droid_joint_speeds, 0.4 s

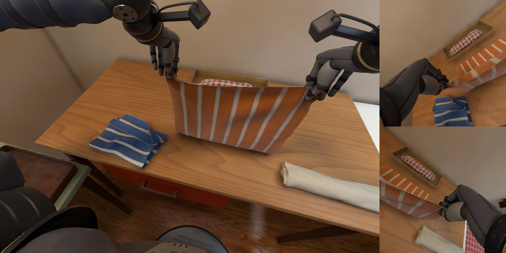R joints 91 49 -61 123 71 -103 66, 479 -174 1149, -1 0 -100, 100 1 -1, 0, tips 14 44 124, 23 51 126, 3 48 125, -13 47 121, -27 49 109. L joints 123 50 -98 124 81 -83 75, 475 164 1149, -1 1 -100, -100 -1 1, 0, tips 14 -42 124, 22 -52 126, 3 -50 126, -13 -47 122, -28 -49 109. Torso joints 701. Base. Head 15 52. Camera 123 19 1405, 59 16 -79, 26 -97 0

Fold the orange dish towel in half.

[-0.14, 0.10, -0.01, 0.25, 0.05, -0.01, 0.17, 1.00, 0.000, 0.000, 0.000, 0.000, 0.000, 0.000, 0.000, 0.000, 0.000, 0.000, 0.000, 0.000, 0.000, 0.000, 0.000, -0.08, 0.07, -0.03, 0.25, -0.01, -0.02, 0.18, 1.00, 0.000, 0.000, 0.000, 0.000, 0.000, 0.000, 0.000, 0.000, 0.000, 0.000, 0.000, 0.000, 0.000, 0.000, 0.000, 0.000, 0.000, 0.000, 0.000, 0.00, 0.00]
